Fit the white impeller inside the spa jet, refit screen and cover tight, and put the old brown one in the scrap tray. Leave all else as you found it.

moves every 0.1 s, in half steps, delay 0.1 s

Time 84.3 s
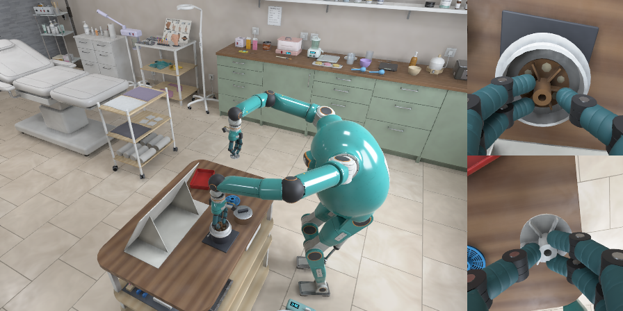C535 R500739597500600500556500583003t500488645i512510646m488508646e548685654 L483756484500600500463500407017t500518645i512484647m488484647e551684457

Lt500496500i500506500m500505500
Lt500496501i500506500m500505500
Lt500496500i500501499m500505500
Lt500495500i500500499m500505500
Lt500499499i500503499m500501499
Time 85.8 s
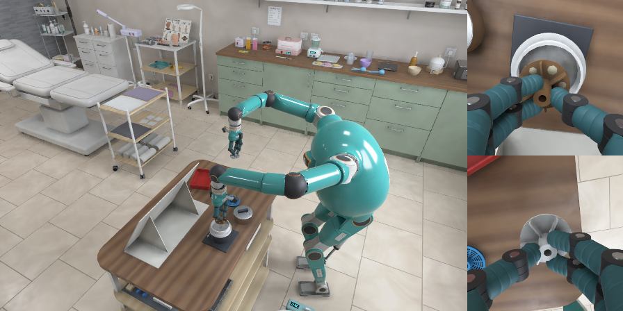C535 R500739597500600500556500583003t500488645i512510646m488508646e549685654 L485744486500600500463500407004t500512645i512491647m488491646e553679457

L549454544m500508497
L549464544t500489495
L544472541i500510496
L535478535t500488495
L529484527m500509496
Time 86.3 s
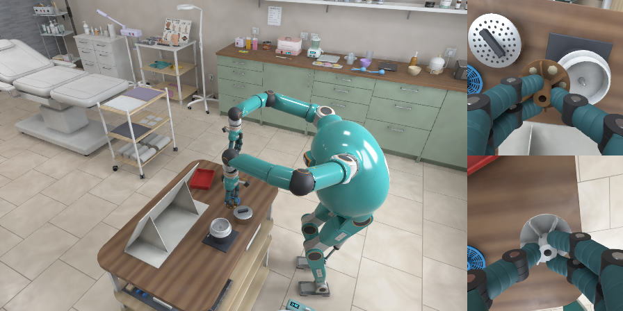C535 R500739597500600500556500583003t500488645i512510646m488508646e549685654 L496734497499600500463500407004t500512645i512491647m488491646e558673454

L515492514
L505498503i500511496
hold
hold
hold
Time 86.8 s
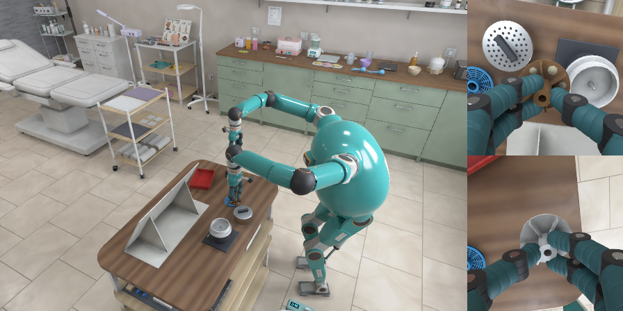C535 R500739597500600500556500583003t500488645i512510646m488508646e549685654 L500732501500600500463500407003t500512645i512491647m488491646e559672454

B500500505
B500500513
B500500523
B500500532
L500500500 B500500541
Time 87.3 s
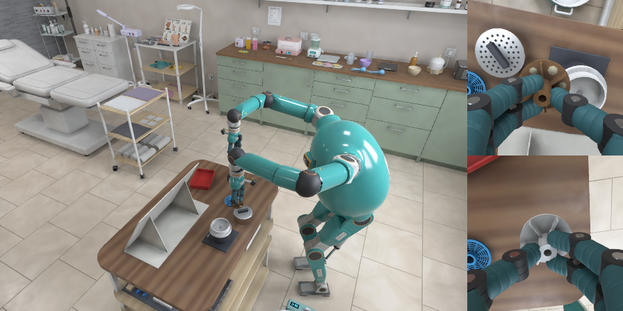C535 R499739592500600500553500585003t500488645i512510646m488508646e545685651 L503732496500600500467500406003t500512645i512491647m488491646e563672451

B500500548
B499500555
B499500562
B500500568
B500500573
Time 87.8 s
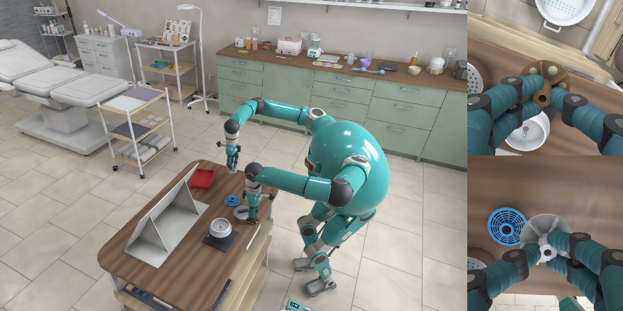C535 R497739561500600500533500594003t500488645i512510646m488508646e530685631 L521732468500600500488500401003t500512645i512491647m488491646e586672439

B500501576
B500501578
B500500580
B499500580
B499500579
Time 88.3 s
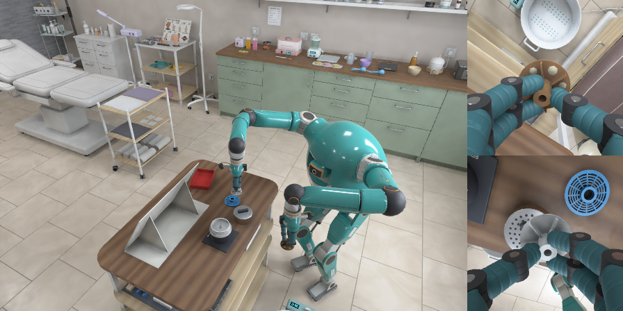C535 R504739520500600501504499600003t500488645i512510646m488508646e516685597 L555732438500600500518500402003t500512645i512491647m488491646e625672430

B500500577
R500500500498500500500 B500500574
B500500570
B500500565
B500501559
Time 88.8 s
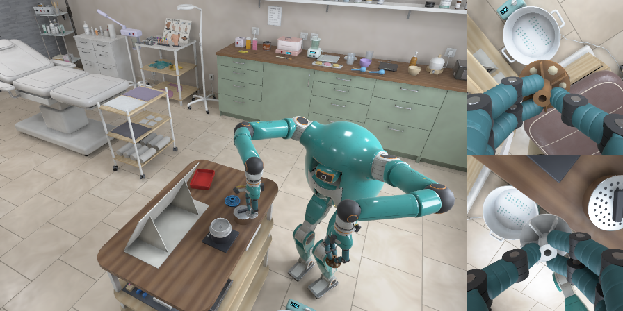C535 R522740485500600500475500597003t500488645i512510646m488508646e511685562 L593732420500600500545500411003t500512645i512491647m488491646e664672432

B500501552
B500500544
R500500500 B499500535
B499500527
B500500518
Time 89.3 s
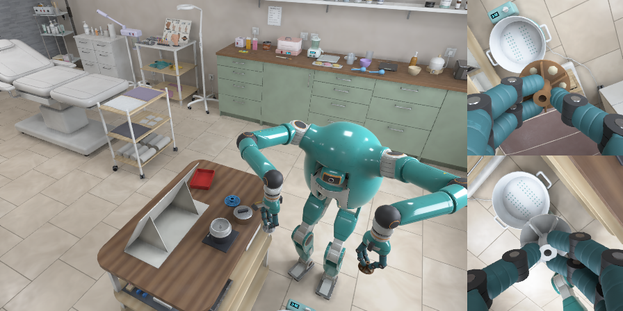C535 R537740466500600500459500591003t500488645i512510646m488508646e514685538 L619732415500600500560500420003t500512645i512491647m488491646e688672440

B500500509
hold
hold
hold
hold
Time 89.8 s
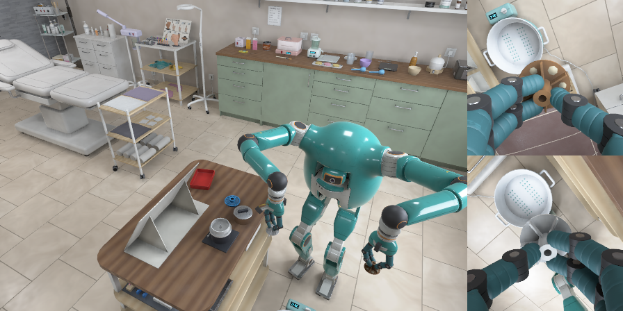C535 R540739464500600500457500590003t500488645i512510646m488508646e515685534 L623732415500600500562500421003t500512645i512491647m488491646e693672442

R480502508
R455502516
R437504524
R426504528
R417504532502500500500
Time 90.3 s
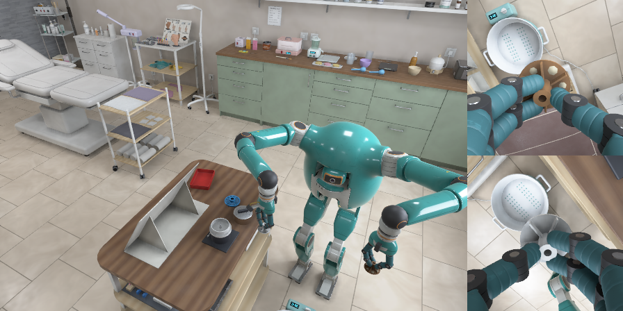C535 R531740467500600500457500590003t500488645i512510646m488508646e511686539 L623732415500600500562500421003t500512645i512491647m488491646e693672442

R412506533
R412506533
R412508533
R412508533501500502500
R412508533
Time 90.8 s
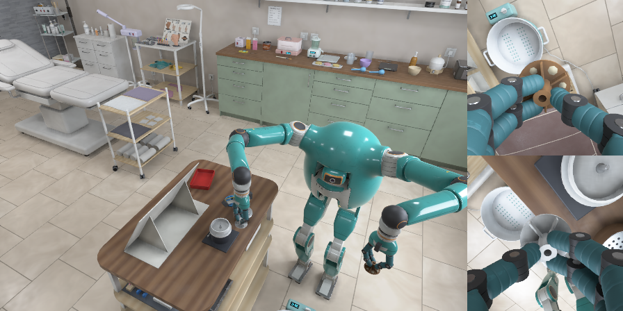C535 R507742475500600501457500590003t500488645i512510646m488508646e505688550 L623732415500600500562500421003t500512645i512491647m488491646e693672442

R419510530
R428512528
R442514521502500500500
R457514517
R478508507
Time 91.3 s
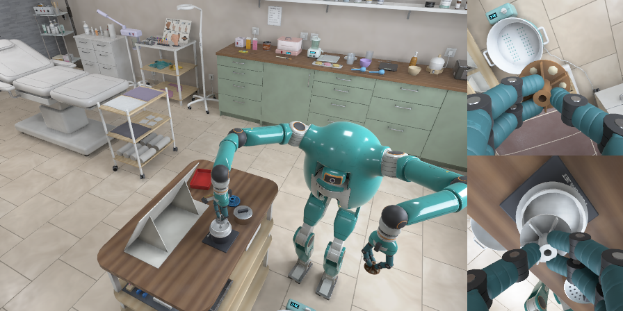C535 R486745483500600502457498590003t500488645i512510646m488508646e503690555 L623732415500600500562500421003t500512645i512491647m488491646e693672442

R493502503
R500500500
hold
R500502500
R503514503
R505524505
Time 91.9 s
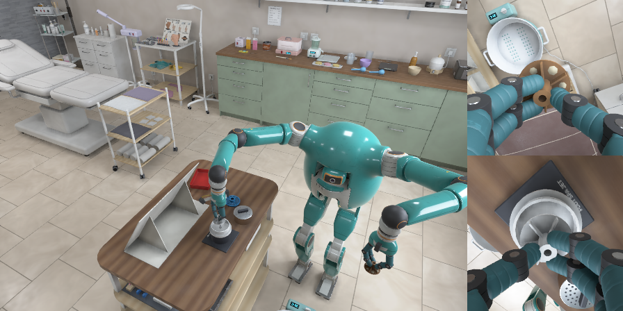C535 R484746484499600502457498590003t500488645i512510646m488508646e502691555 L623732415500600500562500421003t500512645i512491647m488491646e693672442

R503526503 Li500512495
R502522500
R500524498
R500526500
R500526500
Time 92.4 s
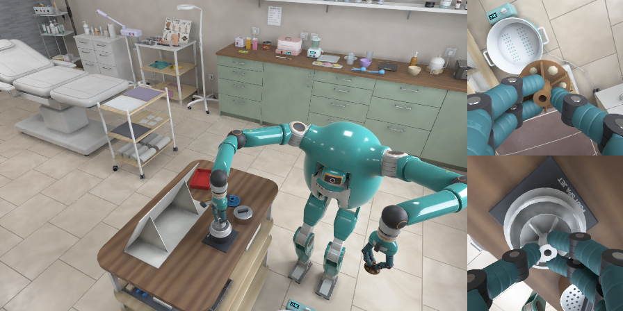C535 R484753485499600502457498590003t500488645i512510646m488508646e502693556 L623732415500600500562500421003t500512645i512491647m488491646e693672442

R500520500
R500516500
R500512500e500498500
hold
hold
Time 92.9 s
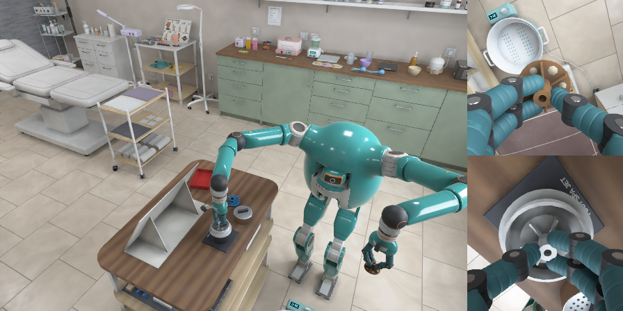C535 R484758485500600502457498590003t500488645i512510646m488508646e502695556 L623732415500600500562500421003t500512645i512491647m488491646e693672442

hold
Rt500506498i500494498m500496498
Rt500501500i500499500m500499500
R498500500t500499500i500502500m500502500
R498498500t500497500i500503500m500503500
R500490500t500496500i500504500m500504500
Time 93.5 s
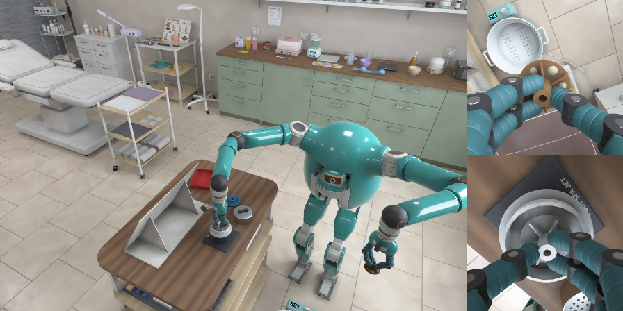C535 R484758485499600502457498590006t500487646i512511647m488509647e502695556 L623732415500600500562500421003t500512645i512491647m488491646e693672442

R500478500t500492500i500509500m500510500
R500464500t500492500m500510500
R501458506t500495500
R508464535i500503500
R516478565
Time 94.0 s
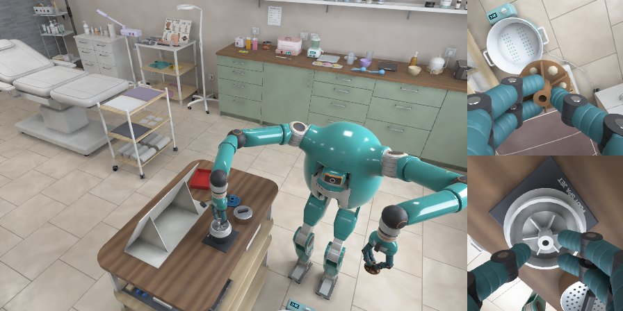C535 R484751485499600502457498590024t500478646i512520647m488519646e502692557 L623732415500600500562500421003t500512645i512491647m488491646e693672442

R517494584498500500500
R520508591
R521516593
R520518591
R520520591500500498500
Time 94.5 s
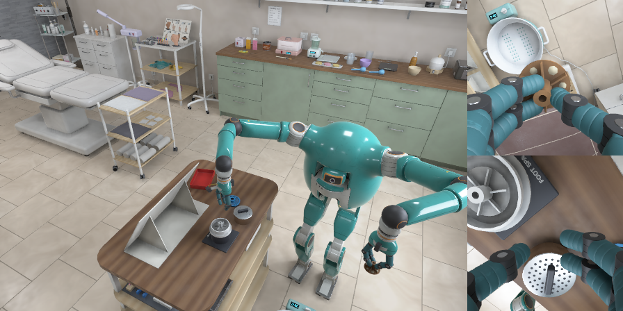C535 R489750507499600501457499590026t500478646i512521647m488521646e498688581 L623732415500600500562500421003t500512645i512491647m488491646e693672442

R520524591
R520528591499500498500
R518530588
R518532580
R517534570
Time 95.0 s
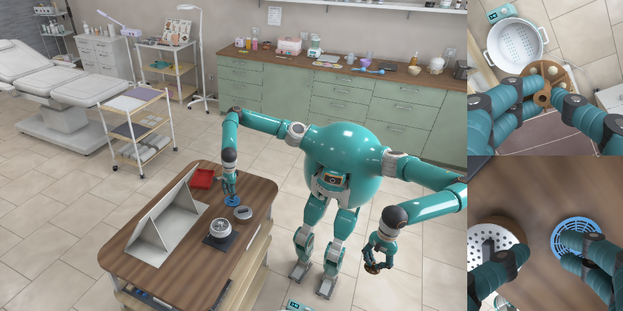C535 R494756532500600500457500590026t500478646i512521647m488521646e502685606 L623732415500600500562500421003t500512645i512491647m488491646e693672442

R511536552
R506532534
R504520517
hold
hold
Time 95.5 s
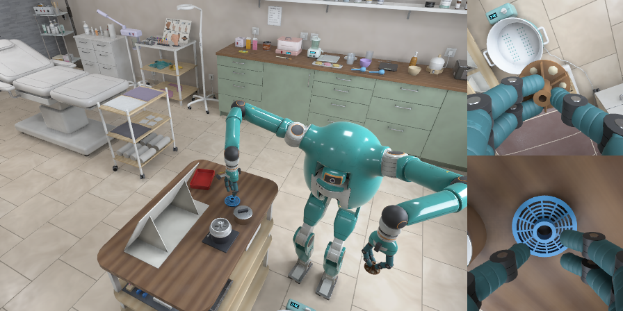C535 R497764545500600500457500590026t500478646i512521647m488521646e506682615 L623732415500600500562500421003t500512645i512491647m488491646e693672442

hold
R499514498t500495500i500505500m500505500
R499530498
R500534498i500505500m500505500
R500530498t500498500
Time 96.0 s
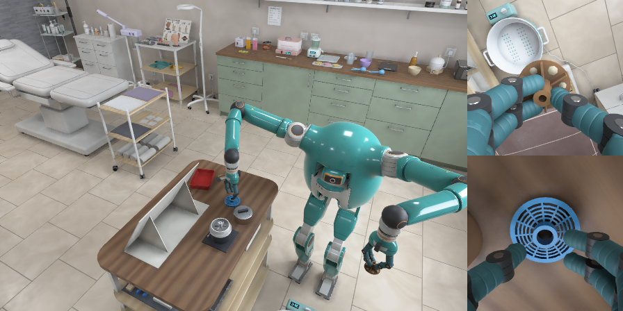C535 R497769545500600500457500590034t500474646i512525647m488525646e506683614 L623732415500600500562500421003t500512645i512491647m488491646e693672442

R500528500
R500526500
R500524500
R500518500
R500510500
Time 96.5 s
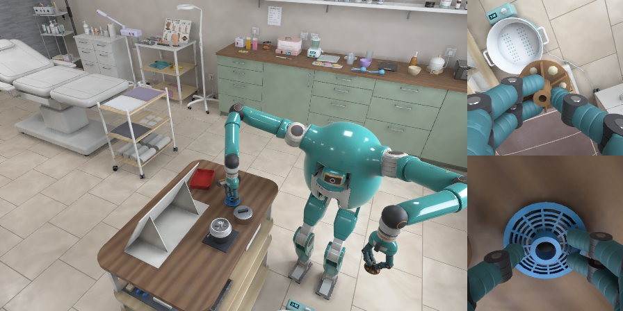C535 R497776545500600500457500590037t500473646i512527647m488527646e504686612 L623732415500600500562500421003t500512645i512491647m488491646e693672442

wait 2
Rt500505500i500495500m500496500
Rt500506500m500495500
Ri500495500
Rt500506500i500495500m500495500
Rt500506500i500495500m500495500
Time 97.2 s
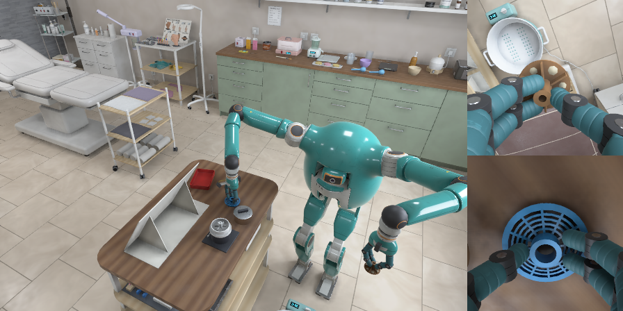C535 R497777545500600500457500590027t500478646i512522647m488523646e504686612 L623732415500600500562500421003t500512645i512491647m488491646e693672442

Rt500506500i500495500m500495500
Rt500500499i500498500m500501500
Rt500506498i500496499m500496499
Rt500511495i500493497m500493497
Rt500513495i500492497m500491497 Li500512494m500508497
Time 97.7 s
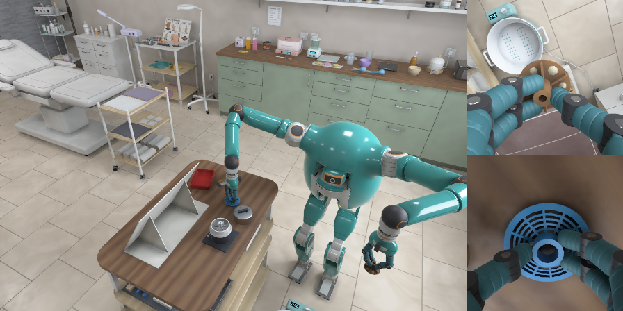C535 R497777545500600500457500590021t500481646i512519647m488520647e504686612 L623732415500600500562500421003t500512645i512491647m488491646e693672442

R500500500t500509497i500493498m500493498
R500492500
R500484500
R500478500
R499470496
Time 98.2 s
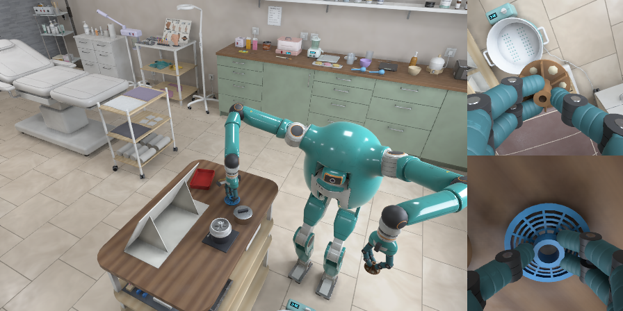C535 R497775545500600500457500590019t500483645i512518647m488520646e504685612 L623732415500600500562500421003t500512645i512491647m488491646e693672442

R493452476
R488438454
R487438433e483500457
R483446422
R479450413
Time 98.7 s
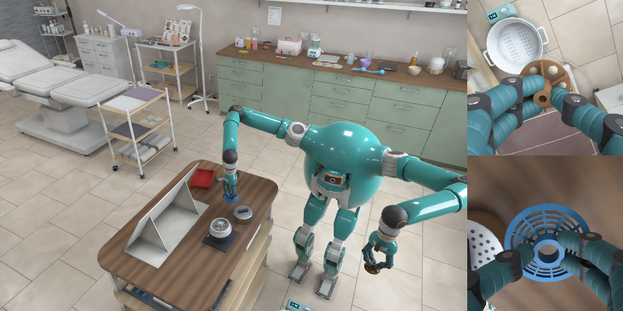C535 R495762536500600500457500590019t500483645i512518647m488520646e503685608 L623732415500600500562500421003t500512645i512491647m488491646e693672442

R480458411500500500500
R480462409
R480464409
R479468407e497502409
R479474407
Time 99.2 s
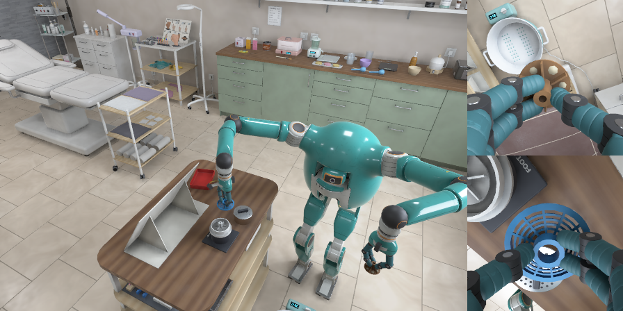C535 R489749508501600500457500590019t500483645i512518647m488520646e498688585 L623732415500600500562500421003t500512645i512491647m488491646e693672442

R480478411m500492498
R482486418t500510496i500492497m500491497
R484502435t500511496i500491497m500490497
R490512455t500512495
R495512478i500491497
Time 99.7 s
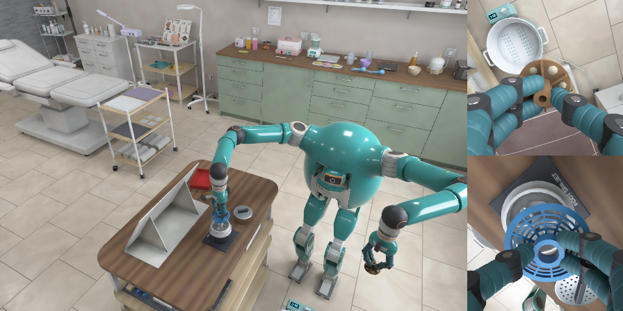C535 R484747487501600500457500590019t500483645i512518646m488519646e501690561 L623732415500600500562500421003t500512645i512491647m488491646e693672442

R497504493
hold
hold
R500514498
R501526496
R500528498
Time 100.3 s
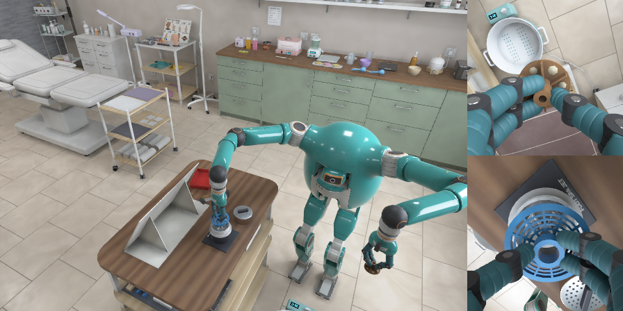C535 R484749485500600500457500590018t500483645i512518646m488519646e502691557 L623732415500600500562500421003t500512645i512491647m488491646e693672442

R500520498
R500516500498492500500
R500512500500484500500
R500508500500476500500
R502508500500468500500
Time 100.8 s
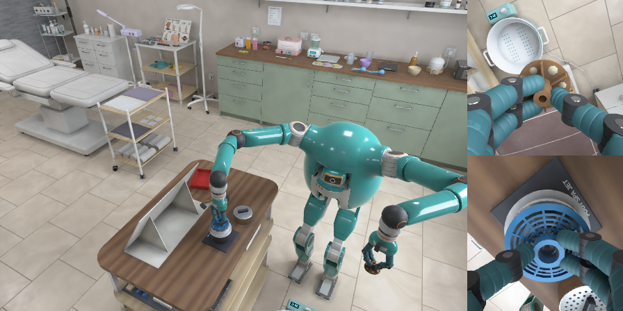C535 R484754484500600500452500587018t500483645i512518646m488519646e501694557 L623732415500600500562500421003t500512645i512491647m488491646e693672442

R502510500500466500500
R500510500500466502500
R500510500500466502500
R502508500500470500500
R502504500500484500500
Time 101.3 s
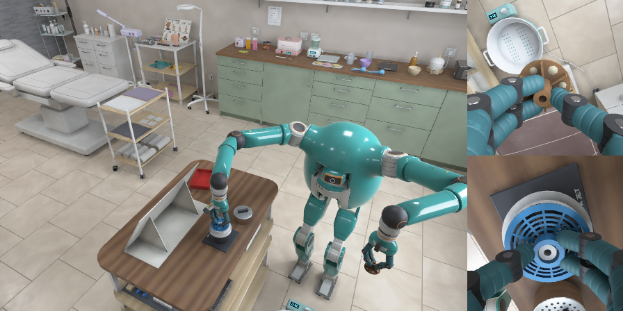C535 R484757484500600500427500568018t500483645i512518646m488519646e501695558 L623732415500600500562500421003t500512645i512491647m488491646e693672442

R500502500
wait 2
Rt500509497i500493498m500492498
R500500500t500503499i500498499m500497499
Rt500499500i500501500m500501500
R500496500t500498500i500502500m500502500
R500488500t500497500i500503500m500503500 Li500511495
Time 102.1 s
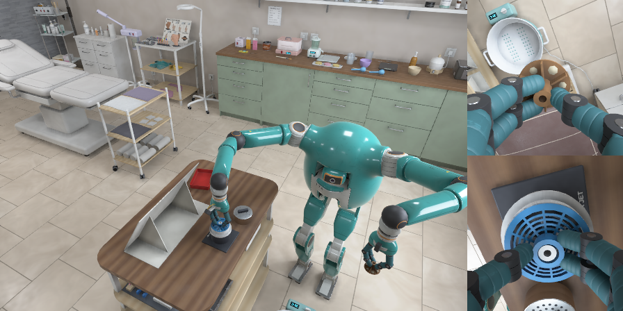C535 R485757485500600500422500563021t500481645i512519647m488520646e501695558 L623732415500600500562500421003t500512645i512491647m488491646e693672442

R500478500t500496500i500504500m500504500
R500468500t500487500i500512500m500512500
R503460505500494500500t500480500i500519500m500519500
R520460521500474500500t500475500i500525500m500525500
R538466540500452500500t500473500i500527500m500527500
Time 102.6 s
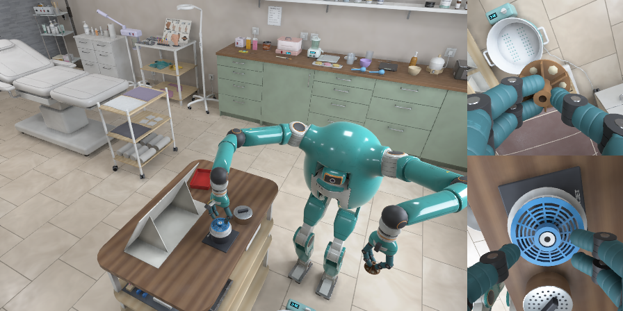C535 R485750485500600499421500561044t500469646i512530647m488531647e501692558 L623732415500600500562500421003t500512645i512491647m488491646e693672442

R547482552502440500500t500476500i500524500m500523500
R552496559502438500500e491484564
R554508560500438498500
R554514558500438498500
R552524557502438500500
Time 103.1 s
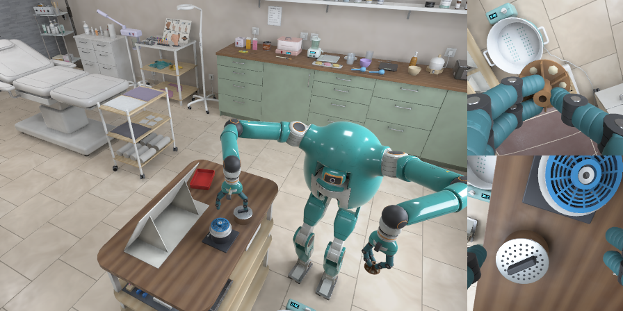C535 R499747500500600499400500507106t500438646i512561647m488561647e498688574 L623732415500600500562500421003t500512645i512491647m488491646e693672442

R551530553502438500500
R544538547500440498500
R536544539500444498500
R523546526500454500500
R511542513500464500500
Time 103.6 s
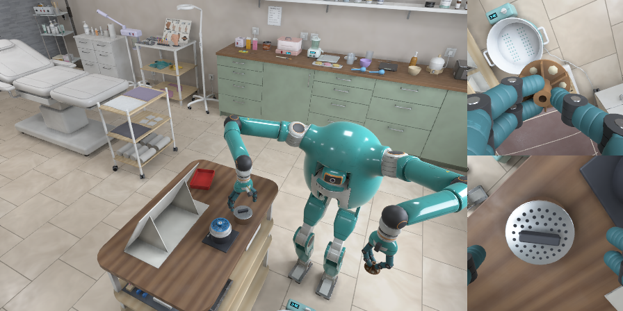C535 R510755513500600499410500456106t500438646i512561647m488561647e498690587 L623732415500600500562500421003t500512645i512491647m488491646e693672442

R505526505502480500500
hold
hold
hold
R495524505
R490544508e499508504
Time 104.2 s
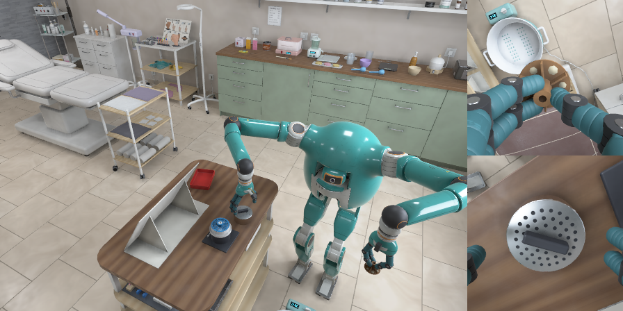C535 R512761515500600500419500442106t500438646i512561647m488561647e498691588 L623732415500600500562500421003t500512645i512491647m488491646e693672442

R492546506500500498500
R498536501
R500530500
R500524500
R500520500
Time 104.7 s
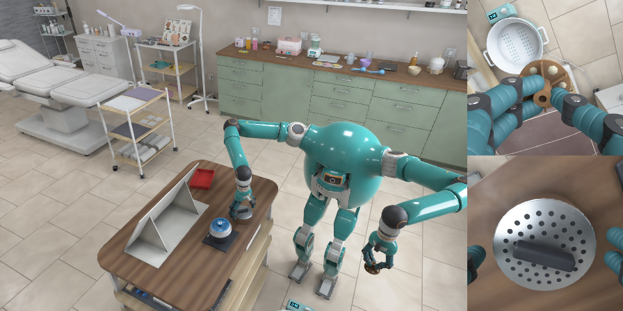C535 R510771516500600500419500442107t500438646i512561647m488561647e497695587 L623732415500600500562500421003t500512645i512491647m488491646e693672442

R500516500
R500508500
hold
R500500500
hold
Rt500506500i500497500m500497500
Rt500513500i500489500m500489500
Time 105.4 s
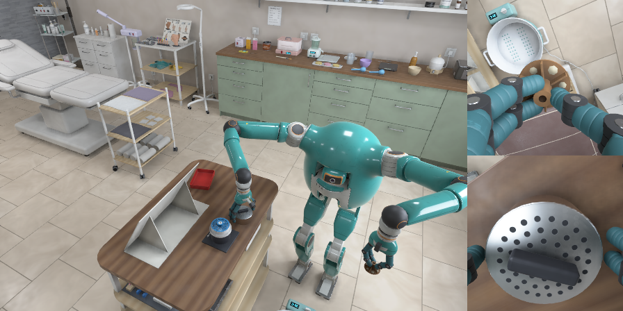C535 R510775516500600500419500442106t500438646i512561647m488561647e497696587 L623732415500600500562500421003t500512645i512491647m488491646e693672442

Rm500489500
Ri500489500m500489500
Rt500498500i500501500m500501500
Rt500502501i500496500m500495500
Rt500512501i500490501m500489501
Rt500521500i500483500m500483500 Li500510496m500509496
